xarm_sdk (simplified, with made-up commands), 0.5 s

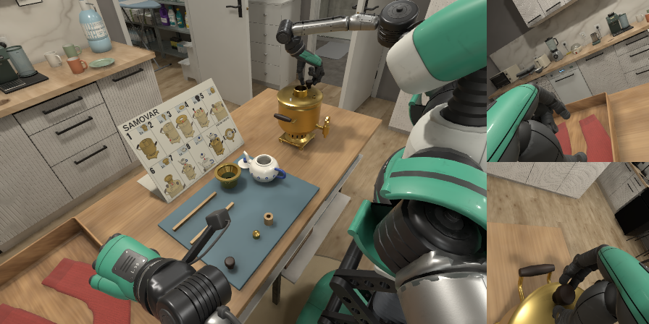R 505 -415 240, 0 0 -100, -71 -71 0, 28, tips 15 26 124, 24 68 125, 6 69 126, -10 42 58, -22 41 53. L 413 455 279, 49 -10 -86, -85 -25 -46, 32, tips 16 -14 124, 15 -79 126, 6 -44 74, -10 -40 66, -21 -39 60. Base. Camera 95 520 699, 48 -59 -65, -80 -59 -6
right.set_servo_cartesian([505.1, -415.3, 239.6, -180.0, 0.1, -45.1])
right.set_gripper_position(246)
right.move_thumb(14.9, 25.7, 124.3)
right.move_index(23.6, 67.9, 124.9)
right.move_middle(6.1, 69.0, 125.6)
right.move_ring(-9.9, 42.0, 58.4)
right.move_little(-22.2, 41.2, 53.1)
left.set_servo_cartesian([413.1, 454.9, 279.4, -152.0, -11.9, -80.2])
left.set_gripper_position(284)
left.move_thumb(15.6, -14.4, 124.1)
left.move_index(15.3, -79.1, 125.8)
left.move_middle(6.2, -43.7, 74.1)
left.move_ring(-9.8, -40.3, 66.2)
left.move_little(-21.4, -39.3, 59.7)
base.move(0.0, 0.0, 0.0)

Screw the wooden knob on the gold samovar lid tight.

right.set_servo_cartesian([502.9, -414.3, 242.3, -179.7, -0.1, 14.0])
right.set_gripper_position(252)
right.move_thumb(14.9, 24.8, 124.3)
right.move_index(24.0, 67.6, 124.9)
right.move_ring(-9.8, 39.7, 63.8)
right.move_little(-21.8, 40.1, 57.8)
left.set_servo_cartesian([412.7, 455.1, 279.5, -152.0, -11.9, -80.2])
left.set_gripper_position(285)
left.move_thumb(15.5, -14.1, 124.1)
left.move_index(15.3, -79.0, 125.8)
left.move_middle(6.2, -43.7, 74.0)
left.move_ring(-9.9, -40.2, 65.4)
left.move_little(-20.9, -39.2, 59.0)
